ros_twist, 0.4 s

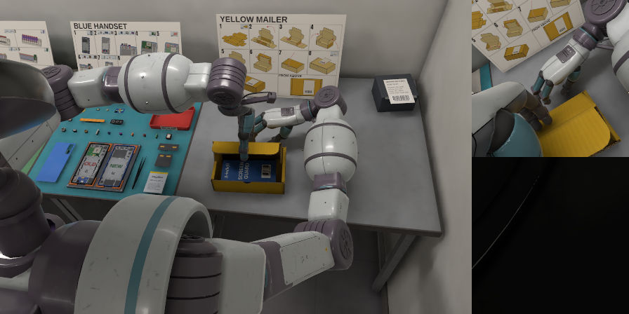R 688 -232 37, -6 50 -87, -10 86 50, 39, tips 21 28 153, 30 88 155, 6 88 154. L 546 -210 184, -39 -3 -92, -92 -7 39, 80, tips 21 -12 153, 30 -113 155, 6 -113 154. Base. Camera -84 -364 986, 58 17 -79, 16 -98 -10

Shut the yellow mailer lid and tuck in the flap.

right_twist: {linear: {x: 0.000, y: 0.000, z: 0.000}, angular: {x: 0.00, y: 0.00, z: 0.00}}
right_gripper: {position: 0.040}
right_thumb: {thumb_x: 0.000, thumb_y: 0.000, thumb_z: 0.000}
right_index: {index_x: 0.000, index_y: 0.000, index_z: 0.000}
right_middle: {middle_x: 0.000, middle_y: 0.000, middle_z: 0.000}
left_twist: {linear: {x: 0.004, y: -0.001, z: -0.002}, angular: {x: 0.00, y: -0.01, z: -0.01}}
left_gripper: {position: 0.078}
left_thumb: {thumb_x: 0.000, thumb_y: 0.000, thumb_z: 0.000}
left_index: {index_x: 0.000, index_y: 0.000, index_z: 0.000}
left_middle: {middle_x: 0.000, middle_y: 0.000, middle_z: 0.000}
cmd_vel: {linear: {x: 0.000, y: 0.000}, angular: {z: 0.000}}
